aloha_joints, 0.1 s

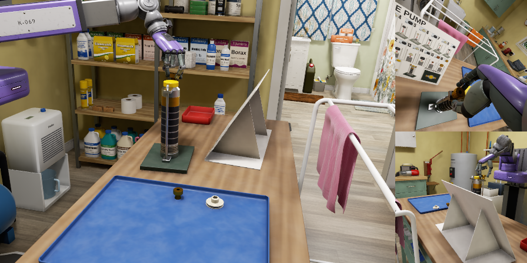R joints -33 98 82 -32 -81 62, 619 267 285, -1 1 -100, 88 -48 -1, 33, tips 15 23 122, 23 71 123, 6 71 123, -8 29 73, -18 31 64. Torso joints 705. Base. Camera 908 -838 503, -17 92 -34, 98 19 5
[-0.577, 1.718, 0.082, -0.551, -1.406, 1.084, 0.35, 0.015, 0.023, 0.122, 0.023, 0.071, 0.123, 0.006, 0.071, 0.123, -0.008, 0.029, 0.073, -0.018, 0.031, 0.064, 0.705, 0.000, 0.000, 0.000]

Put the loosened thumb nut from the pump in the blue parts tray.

[-0.613, 1.706, 0.134, -0.647, -1.709, 1.527, 0.35, 0.015, 0.023, 0.122, 0.023, 0.071, 0.124, 0.006, 0.072, 0.123, -0.008, 0.030, 0.076, -0.018, 0.032, 0.066, 0.705, 0.000, 0.000, 0.000]
